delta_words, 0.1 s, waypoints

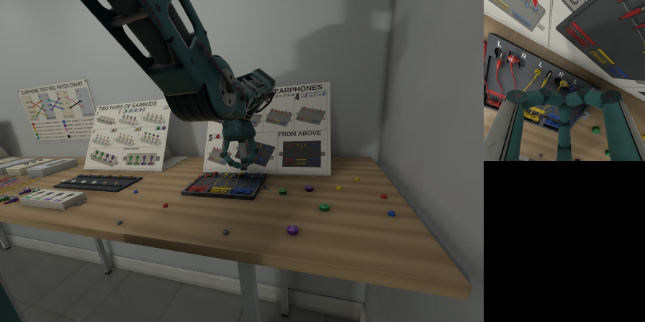R -20 215 616, -1 100 0, 94 1 -35, 6, tips 0 -12 137, 10 6 137, -10 6 137. Base. Camera 255, -3 30 95, 100 10 0

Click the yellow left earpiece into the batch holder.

R left 6 down 10 away 14 tipaway 2 cw 4 tipleft 7 close 1t500501500i501500500m500500500 B500500500
